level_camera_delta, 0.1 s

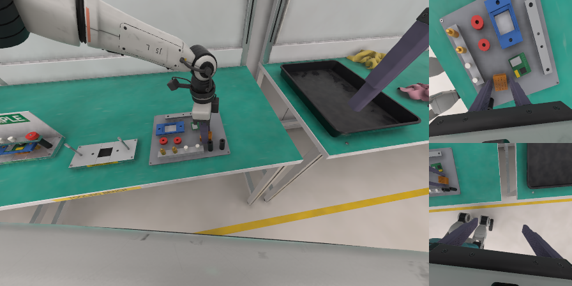R 317 157 198, 0 100 0, 100 0 -6, 128. L -32 418 345, 0 100 0, 7 0 100, 48. Base. Camera 442, 0 81 59, 100 0 0

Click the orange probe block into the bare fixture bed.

L500501500500500500460 B500500500
